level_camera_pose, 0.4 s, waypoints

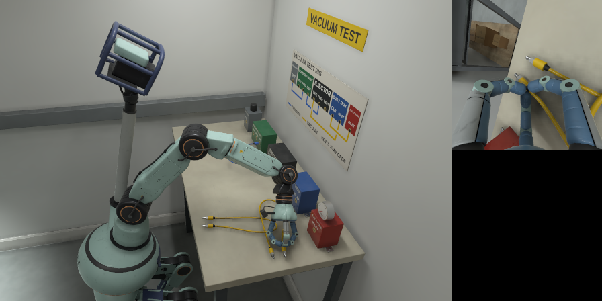R 223 889 745, -3 74 -67, 2 67 74, 6, tips 0 -10 130, 11 5 132, -11 4 132. Base. Camera 911, 1 55 84, 100 -2 0
R556722436497574433502567574006t500500500i500500500m500500500 B500500500

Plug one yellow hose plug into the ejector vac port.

R556717436497574433502567574000t500505497i488495492m512496493
